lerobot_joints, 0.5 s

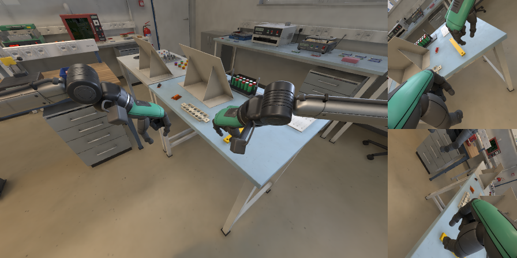R joints 107 49 -100 124 62 -56 25, 479 -60 127, 27 -18 -95, 59 81 1, 13, tips 15 27 124, 15 66 126, 7 43 74, -10 40 66, -21 39 60. L joints 100 73 -87 128 87 -58 13, 433 154 152, 0 0 -100, -71 70 0, 20, tips 15 -23 124, 15 -72 125, 7 -44 74, -10 -40 66, -21 -39 59. Torso joints 244. Base. Head 6 35. Camera 143 9 453, 74 8 -67, 10 -99 -1
{"right_j1.pos": 107.1, "right_j2.pos": 49.4, "right_j3.pos": -99.6, "right_j4.pos": 123.6, "right_j5.pos": 61.8, "right_j6.pos": -56.0, "right_j7.pos": 24.9, "right_grip.pos": 13, "right_thumb_x.pos": 15.2, "right_thumb_y.pos": 27.3, "right_thumb_z.pos": 124.0, "right_index_x.pos": 15.3, "right_index_y.pos": 66.3, "right_index_z.pos": 125.8, "right_middle_x.pos": 6.6, "right_middle_y.pos": 43.3, "right_middle_z.pos": 74.0, "right_ring_x.pos": -10.1, "right_ring_y.pos": 40.4, "right_ring_z.pos": 65.9, "right_little_x.pos": -21.2, "right_little_y.pos": 39.0, "right_little_z.pos": 59.8, "left_j1.pos": 100.3, "left_j2.pos": 72.8, "left_j3.pos": -86.7, "left_j4.pos": 128.3, "left_j5.pos": 86.7, "left_j6.pos": -58.0, "left_j7.pos": 12.9, "left_grip.pos": 21, "left_thumb_x.pos": 15.0, "left_thumb_y.pos": -22.6, "left_thumb_z.pos": 124.0, "left_index_x.pos": 15.0, "left_index_y.pos": -71.6, "left_index_z.pos": 125.1, "left_middle_x.pos": 6.7, "left_middle_y.pos": -43.8, "left_middle_z.pos": 73.6, "left_ring_x.pos": -9.8, "left_ring_y.pos": -40.3, "left_ring_z.pos": 66.0, "left_little_x.pos": -21.3, "left_little_y.pos": -38.6, "left_little_z.pos": 59.4, "t1.pos": 243.6, "forward.pos": 0.0, "left.pos": 0.0, "turn_left.pos": 0.0, "pan.pos": 5.9, "tilt.pos": 34.6}

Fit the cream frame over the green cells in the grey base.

{"right_j1.pos": 107.1, "right_j2.pos": 49.0, "right_j3.pos": -99.7, "right_j4.pos": 123.2, "right_j5.pos": 61.9, "right_j6.pos": -56.0, "right_j7.pos": 24.9, "right_grip.pos": 13, "right_thumb_x.pos": 15.4, "right_thumb_y.pos": 27.9, "right_thumb_z.pos": 124.0, "right_index_x.pos": 15.7, "right_index_y.pos": 65.7, "right_index_z.pos": 125.7, "right_middle_x.pos": 6.6, "right_middle_y.pos": 42.8, "right_middle_z.pos": 73.7, "right_ring_x.pos": -10.2, "right_ring_y.pos": 40.4, "right_ring_z.pos": 65.1, "right_little_x.pos": -20.9, "right_little_y.pos": 38.9, "right_little_z.pos": 59.8, "left_j1.pos": 100.1, "left_j2.pos": 72.9, "left_j3.pos": -86.7, "left_j4.pos": 128.0, "left_j5.pos": 86.9, "left_j6.pos": -57.9, "left_j7.pos": 12.4, "left_grip.pos": 21, "left_thumb_x.pos": 14.8, "left_thumb_y.pos": -22.7, "left_thumb_z.pos": 124.0, "left_index_x.pos": 15.2, "left_index_y.pos": -71.6, "left_index_z.pos": 125.1, "left_middle_x.pos": 6.7, "left_middle_y.pos": -43.8, "left_middle_z.pos": 73.8, "left_ring_x.pos": -9.9, "left_ring_y.pos": -40.3, "left_ring_z.pos": 65.3, "left_little_x.pos": -21.1, "left_little_y.pos": -38.6, "left_little_z.pos": 59.4, "t1.pos": 243.6, "forward.pos": 24.7, "left.pos": 33.8, "turn_left.pos": -2.6, "pan.pos": 5.9, "tilt.pos": 34.5}
